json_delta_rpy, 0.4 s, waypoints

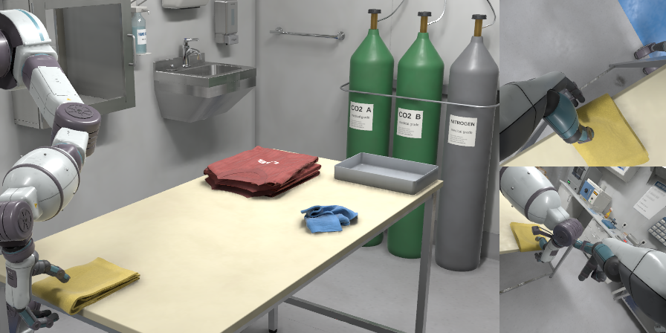R 642 -500 244, 7 4 -100, 82 57 8, 0, tips 81 108 103, 24 68 156, 8 54 93. L 683 -217 20, 1 82 -57, 1 57 82, 66, tips 21 -15 153, 30 -101 154, 6 -101 155. Base. Camera 1885 -1125 764, -56 77 -29, 81 59 0

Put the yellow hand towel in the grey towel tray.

{"right": {"thumb": {"thumb_x": -43.0, "thumb_y": -53.0, "thumb_z": -6.0}, "index": {"index_x": -3.0, "index_y": 0.0, "index_z": -1.0}, "middle": {"middle_x": 0.0, "middle_y": 0.0, "middle_z": -0.1}}, "left": {"position": {"x": 0.6, "y": 16.3, "z": 0.9}, "rotation": {"roll": 0.0, "pitch": 0.1, "yaw": 0.0}, "thumb": {"thumb_x": 0.1, "thumb_y": 0.1, "thumb_z": 0.0}, "index": {"index_x": 0.0, "index_y": -0.2, "index_z": 0.0}, "middle": {"middle_x": 0.0, "middle_y": -0.3, "middle_z": 0.0}}, "base": {"forward": 0.0, "left": 0.1, "turn_left": 0.0}}
